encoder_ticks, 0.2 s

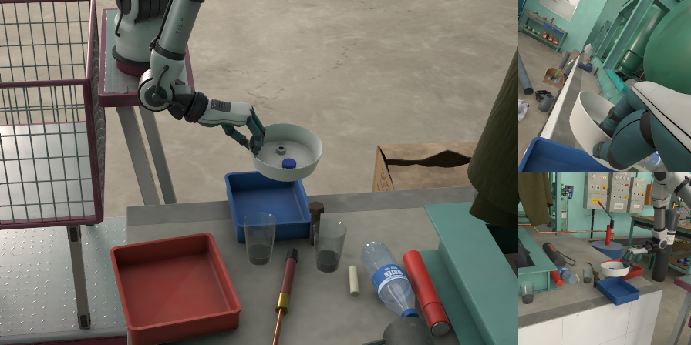R joints 61 44 -31 137 -79 -83 15, 475 -473 170, 45 1 -89, 88 -20 44, 0, tips 17 40 124, 22 54 126, 4 51 124, -13 53 121. Camera 257 -2023 1102, 13 83 -54, 99 -14 2
2741,2545,1691,3607,1150,1102,2215,0,17,40,124,22,54,126,4,51,124,-13,53,121

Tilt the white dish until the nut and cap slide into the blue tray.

2740,2559,1691,3592,1131,1101,2326,0,17,74,105,19,29,113,5,43,120,-12,47,119
